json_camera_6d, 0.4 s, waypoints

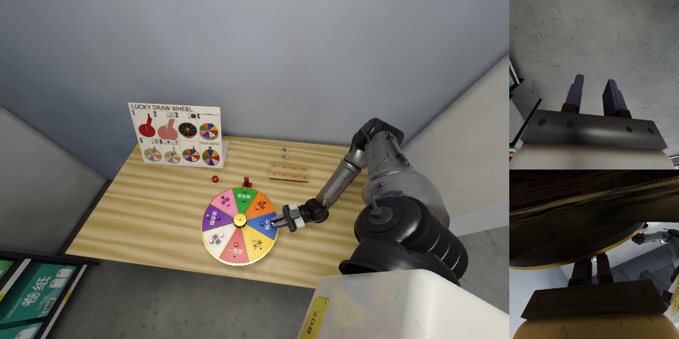R 77 207 657, -96 26 -9, 26 80 -53, 12. L -351 496 331, 0 55 83, 100 6 -3, 34. Base. Head -56 57. Camera 736, 0 -55 -83
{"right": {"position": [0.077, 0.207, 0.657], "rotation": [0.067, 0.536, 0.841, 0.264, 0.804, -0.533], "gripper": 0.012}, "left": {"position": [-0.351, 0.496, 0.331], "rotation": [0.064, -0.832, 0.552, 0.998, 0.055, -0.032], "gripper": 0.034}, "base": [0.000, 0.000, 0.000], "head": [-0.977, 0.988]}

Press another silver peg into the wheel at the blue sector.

{"right": {"position": [0.076, 0.197, 0.662], "rotation": [0.080, 0.533, 0.843, 0.262, 0.804, -0.533], "gripper": 0.000}, "left": {"position": [-0.351, 0.496, 0.330], "rotation": [0.064, -0.831, 0.552, 0.998, 0.056, -0.032], "gripper": 0.034}, "base": [0.000, 0.001, 0.000], "head": [-0.977, 0.988]}
